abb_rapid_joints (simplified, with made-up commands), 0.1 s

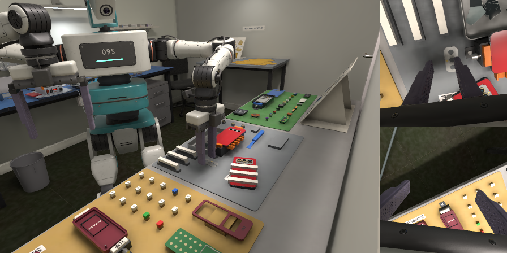R joints 105 26 -91 78 -78 98 -127, 521 -131 191, 0 0 -100, 0 100 0, 128. L joints 91 40 -99 79 93 -82 70, 545 256 31, 0 0 -100, -52 85 0, 40. Torso joints 308. Camera 1133 40 417, -88 25 -40, 29 96 -5
T_ROB_R: MoveAbsJ [104.8,25.6,-90.9,78.2,-78.0,98.0,-126.6], v10, fine, tool0;
T_ROB_R: g_MoveTo 128.0;
T_ROB_L: MoveAbsJ [91.0,40.0,-99.0,78.6,92.6,-81.9,69.8], v10, fine, tool0;
T_ROB_L: g_MoveTo 40.4;
Set_torso [308.3];

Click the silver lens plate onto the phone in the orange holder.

T_ROB_R: MoveAbsJ [104.8,25.6,-90.9,78.3,-78.0,98.0,-126.6], v10, fine, tool0;
T_ROB_L: MoveAbsJ [91.6,40.1,-98.6,78.8,92.9,-82.8,69.9], v30, fine, tool0;
